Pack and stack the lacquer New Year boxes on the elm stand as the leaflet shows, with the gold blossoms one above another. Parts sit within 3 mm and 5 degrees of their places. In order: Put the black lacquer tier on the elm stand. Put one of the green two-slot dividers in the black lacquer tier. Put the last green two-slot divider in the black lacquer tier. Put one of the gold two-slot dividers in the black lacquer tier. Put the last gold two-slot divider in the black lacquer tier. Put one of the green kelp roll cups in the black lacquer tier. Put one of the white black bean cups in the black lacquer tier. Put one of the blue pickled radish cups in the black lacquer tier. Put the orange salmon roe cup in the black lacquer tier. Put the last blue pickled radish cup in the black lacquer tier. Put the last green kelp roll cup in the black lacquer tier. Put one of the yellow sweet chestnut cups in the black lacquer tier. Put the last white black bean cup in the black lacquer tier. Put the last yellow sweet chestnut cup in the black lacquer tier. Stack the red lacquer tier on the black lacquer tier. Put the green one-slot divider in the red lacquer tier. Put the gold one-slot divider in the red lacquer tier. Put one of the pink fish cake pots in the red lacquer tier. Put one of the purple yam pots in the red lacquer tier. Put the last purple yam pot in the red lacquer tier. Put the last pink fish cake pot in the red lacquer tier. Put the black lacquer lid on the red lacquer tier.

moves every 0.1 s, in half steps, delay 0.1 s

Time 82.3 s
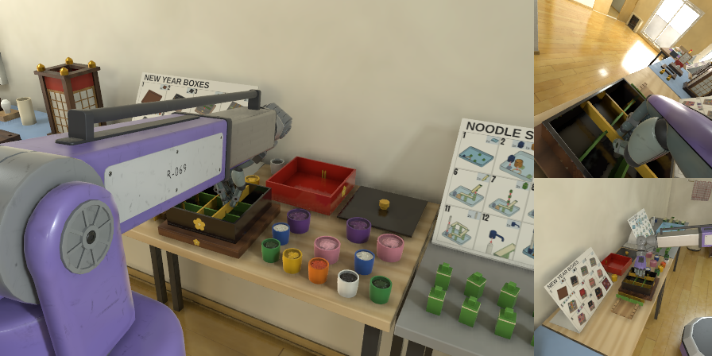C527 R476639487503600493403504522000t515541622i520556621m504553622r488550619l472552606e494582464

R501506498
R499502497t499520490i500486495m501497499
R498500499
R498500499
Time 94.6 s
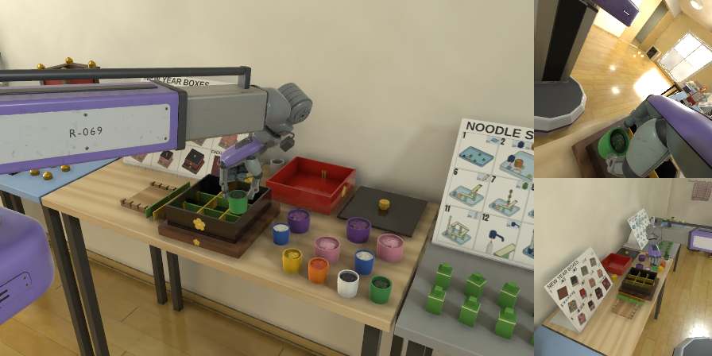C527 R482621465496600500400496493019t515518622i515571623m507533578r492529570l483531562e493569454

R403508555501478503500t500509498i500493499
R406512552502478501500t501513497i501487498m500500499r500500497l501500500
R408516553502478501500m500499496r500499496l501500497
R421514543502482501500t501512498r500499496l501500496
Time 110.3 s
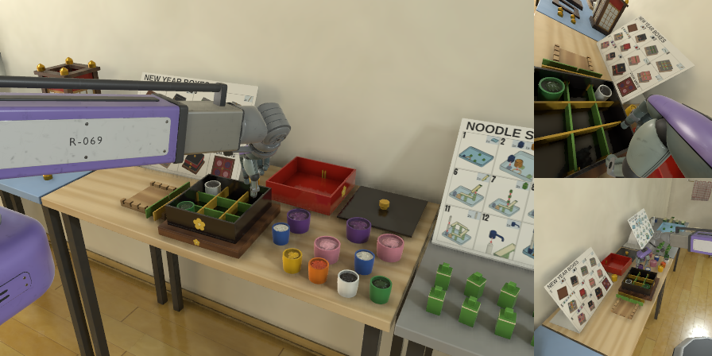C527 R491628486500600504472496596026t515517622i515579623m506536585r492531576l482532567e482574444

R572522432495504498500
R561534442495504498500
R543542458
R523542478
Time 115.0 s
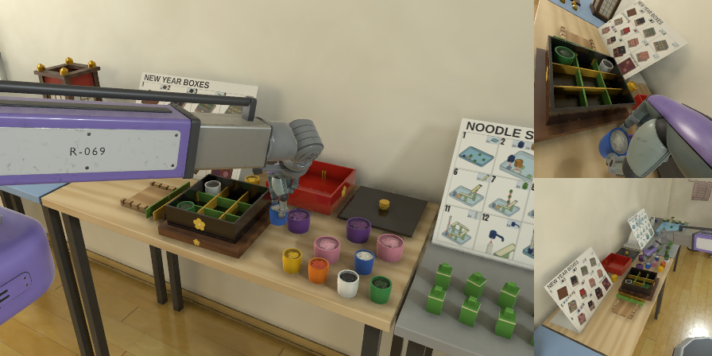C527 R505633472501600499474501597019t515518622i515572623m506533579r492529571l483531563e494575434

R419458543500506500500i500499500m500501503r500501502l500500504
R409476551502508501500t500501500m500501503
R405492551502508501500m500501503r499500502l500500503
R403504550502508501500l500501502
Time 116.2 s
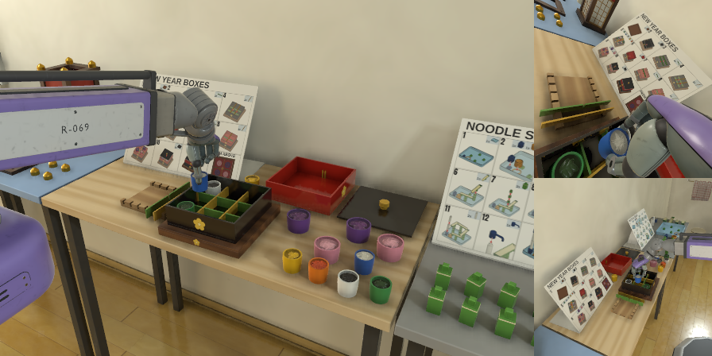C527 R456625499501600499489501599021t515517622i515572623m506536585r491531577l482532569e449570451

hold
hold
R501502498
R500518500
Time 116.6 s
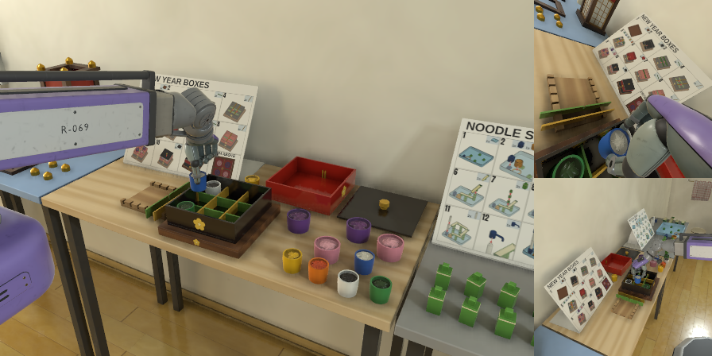C527 R456625499501600499488501599021t515517622i515572623m506535585r491531577l482532569e449570452

R500534500
R500546500
R501550498
R501544498
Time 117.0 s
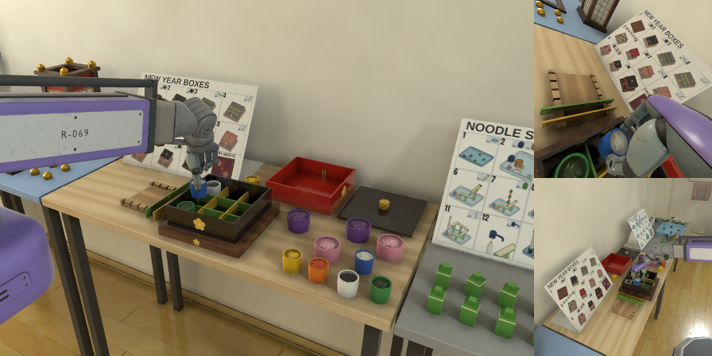C527 R456630499501600499488501599021t515517622i515572623m506535585r491531577l482532569e449575452

R501534498
R501520498
hold
hold
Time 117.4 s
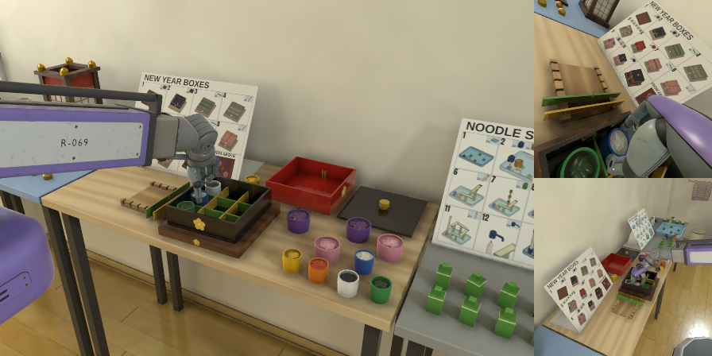C527 R456639499501600499488501599021t515517622i515572623m506535585r491531577l482532569e449582452

R501498498500502500500t500501500i500499500
R501498498499506502500i500499500
R500498500500506500500t500499500i500501500
R500498500500506500500
R500498496t500499500i500502500
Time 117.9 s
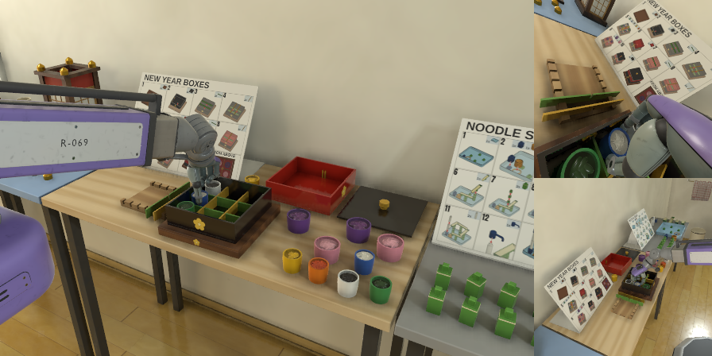C527 R456639499500600499491501600022t515517622i515572623m506535585r491531577l482532569e449581452

R501494492t500498500
R501480494t500496500i500503500
R502466496t500494500i500507500r500500501l500500501
R504454495t500496500i500508500m500500501
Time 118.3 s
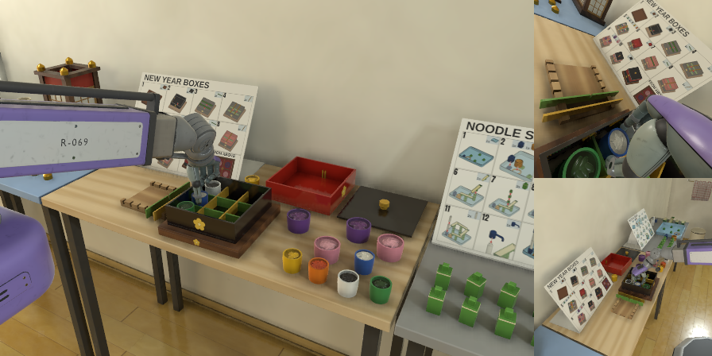C527 R456638499500600499493501600025t515515622i515574623m506536585r491531577l482532569e448580451

R511452490500498500500t500499500i500505500m500501501l500501502
R529456474500496500500t500502500
R550468457500494500500t500503500
R568482441t500503500i500499500
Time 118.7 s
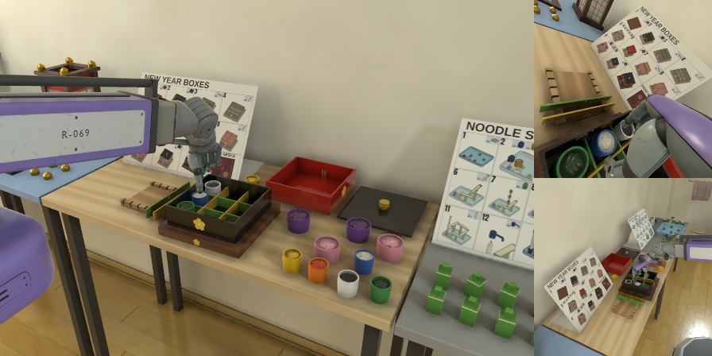C527 R459629496501600499492501600032t515512622i515581623m506536586r491531578l482532570e450573449

R580494431500498500500
R585502424
R585506424
R582510425
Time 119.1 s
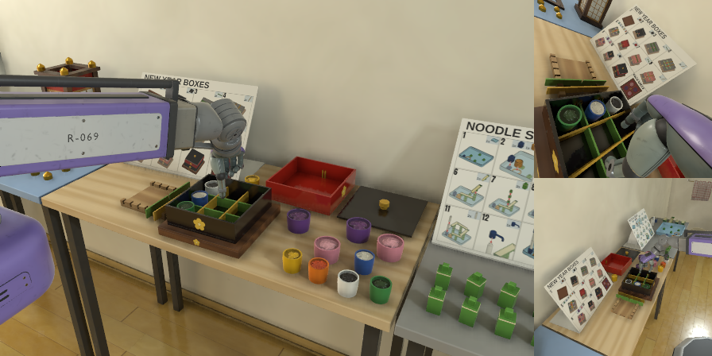C527 R474627483500600500490500599029t515515622i515580623m506537586r491531578l482532570e463571438

R582512425
R583514423
R583516423498502499500
R582516425
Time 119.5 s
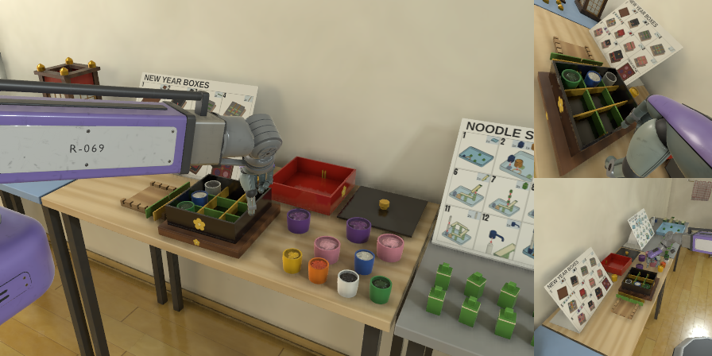C527 R491629467500600500489500599028t515515622i515580623m506537586r491531578l482532570e478573426

R584518426
R582518425
R581520427
R578520430498502499500
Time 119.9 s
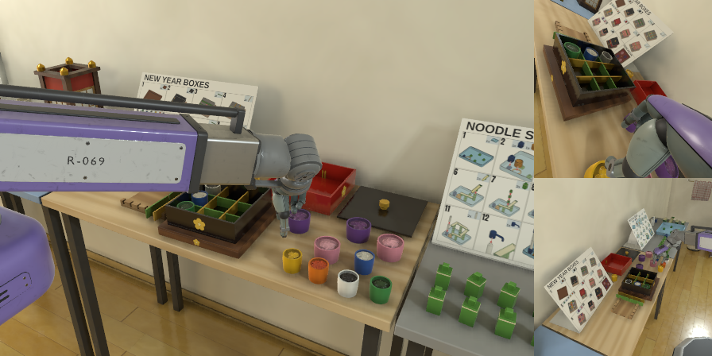C527 R507632454500600500490500600028t515515622i515580623m506537586r491531578l482532570e493577414

R571522435
R553522451
R534520469
R516512485
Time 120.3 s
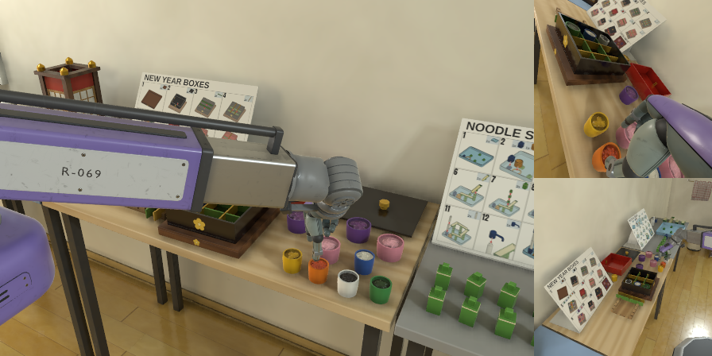C527 R523638439500600500491500600028t515515622i515580623m506537586r491531578l482532570e506581404

R505504494
hold
hold
R499514502t500498500i500502500
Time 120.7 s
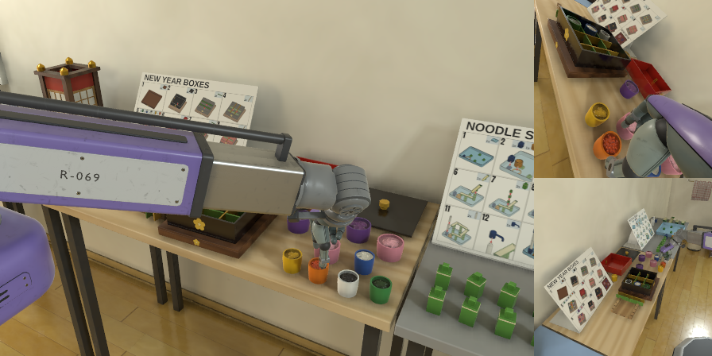C527 R525639437500600499491501600028t515515622i515580623m506537586r491531578l482532570e508582403

R499528502
R500534500i500502500
R498528499
R498516499
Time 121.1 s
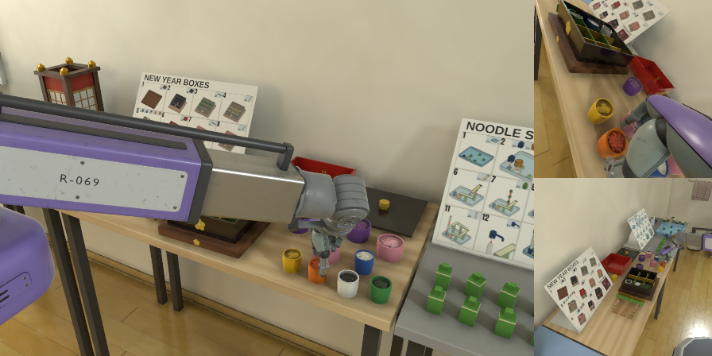C527 R525645437500600499491501600031t515513622i515582623m506537586r491531578l482532570e508586403

hold
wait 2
Rt500504500
Rt500506500i500496500
Ri500493500
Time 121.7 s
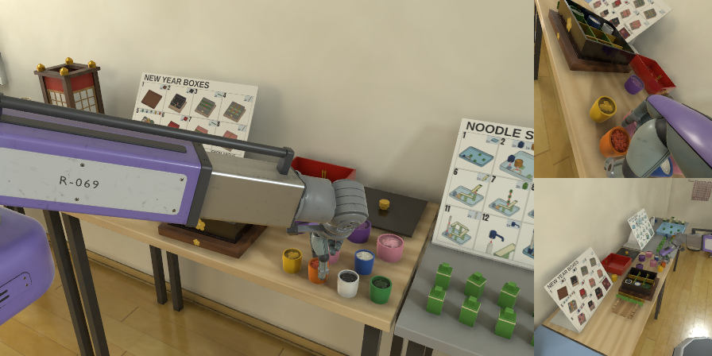C527 R525646437500600499491501600030t515515622i515582623m506537586r491531578l482532570e508588403

Rt500502500i500492500
Ri500499500
Ri500499500
Rt500501500i500498500
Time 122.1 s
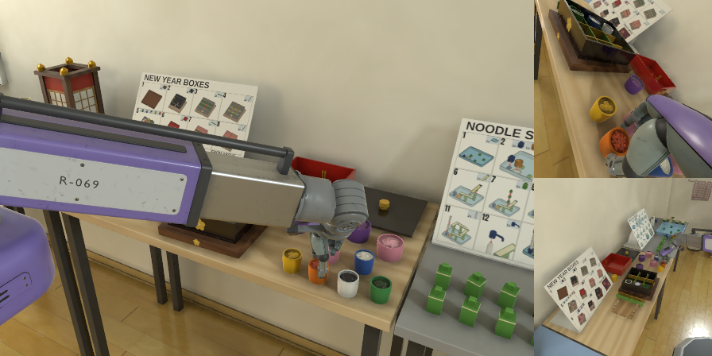C527 R525646437500600499491501600023t515518623i515575623m506537586r491531578l482532570e508588403

Rt500503500
R500490500t500504499i500495500r500500499
R500474500t501509498i501489499m500499498r500500497l501500498
R494450504m500498496r500499496l502499496
R485430513t501507499m500498496r500499496
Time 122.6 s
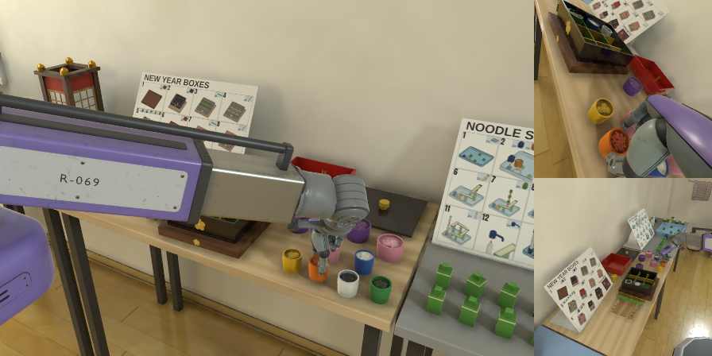C527 R525643437501600499491501600019t515520622i515572623m507536585r491531577l482532569e508586403

R472426527t500506499i500493499m500498496r500499496l501499496
R457430542t500505499i500495499m500499496r500499496
R442442555t500505499m500500498r500500497l500500499
R434456564502500501500t500504500i500496500r500500499l500501501
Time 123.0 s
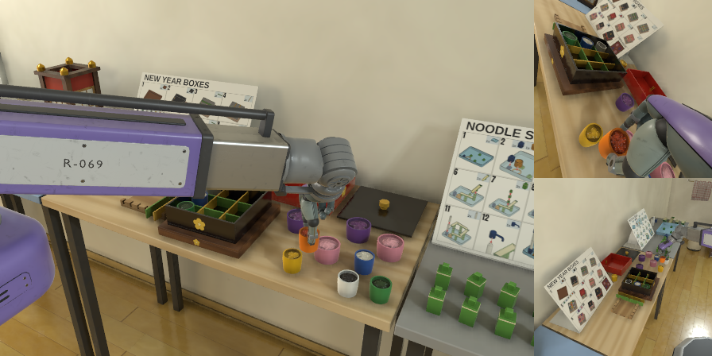C527 R520630442501600499491501600019t515519622i515571623m507534581r492530573l483531565e503574407

R429470569t501507499i501494500m500500502r500501500l500501502
R428478573t501511498i501490499m500500499r500500498l501500500
R425484574t501508498i501492499m500499497r500500496l501500499
R426488572t500506499i500494499m500499497
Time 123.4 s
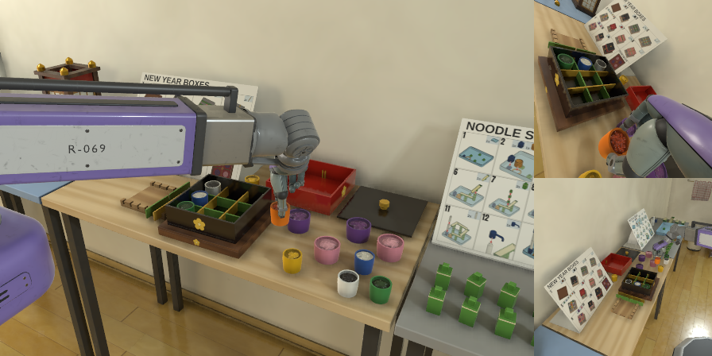C527 R506623456501600499491501600019t515519622i515571623m507534581r492530573l482531565e490568418

R426492572t500505499i500495499m500500499r500500498
R425496574m500500502r500500501l500500502
R425498574502502501500t500504500i500496500m500501503l500500503
R425500574t501507499i501494500
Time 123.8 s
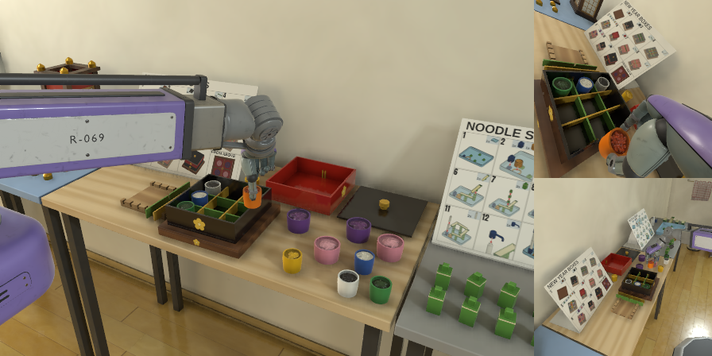C527 R488621474501600499491501600019t515519622i515571623m507534579r492530572l483531564e476567430

R429504571t501510498i502491499m500500499r500500498l501500500
R433508566t500507498i501492499m500499497r500500497l501500499
R445512554t500506499i500494499m500499498
R464514536t500505499i500495499r500500499
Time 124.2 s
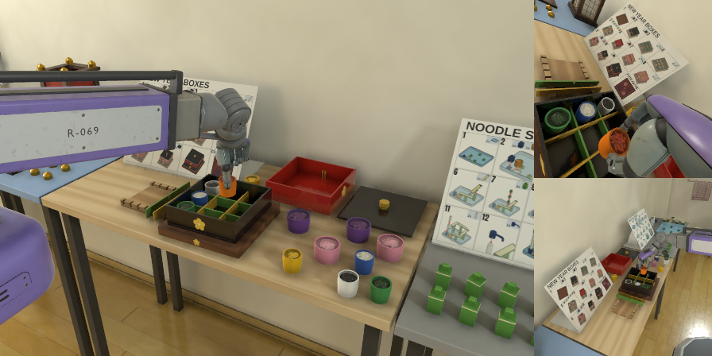C527 R474623488500600499492501600019t515519622i515571623m507534579r492530571l483531564e464567442

R480512520t501504500m500500502r499500501l500500502
R492506507i501496500m500501503
R497502501t501510498i501492499m500501502
Rt501515497i502487499m500500497r500500497l501500499
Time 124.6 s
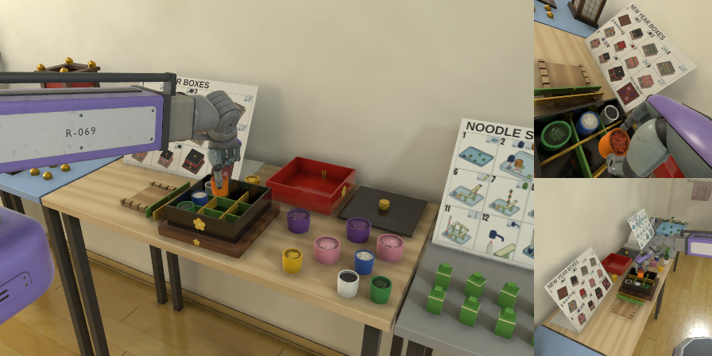C527 R470625492500600499492501600019t515518622i515572623m507534581r491530573l482531565e460570446

Rt500511498i501490499m500499496r500499496l502500497
Rt500508499i501492499m500499496r500499496
Rt500506499i500494499r500500496
Rt500506499i500495499m499500500r500500499l501500501
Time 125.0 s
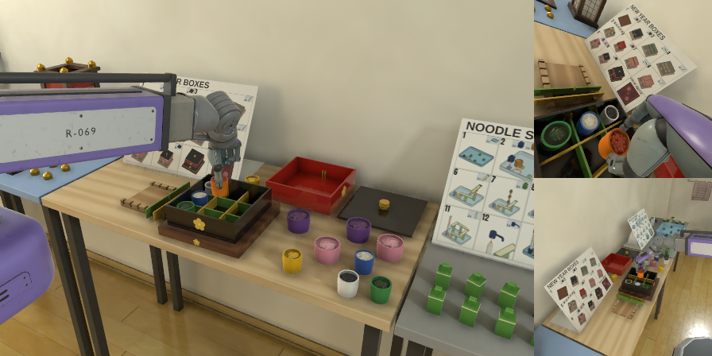C527 R470625492500600500492501600018t514519622i515571623m507534577r492529570l483531562e460570446

R501502498t500505499i500496499m500500502r500500501l500501503
R499518497t501504499m500501504r500501503l500501504
R498536499i501496500m500501504r500501503l500501504
R500546500t501506499i501495500m500501504r500501502l500501504
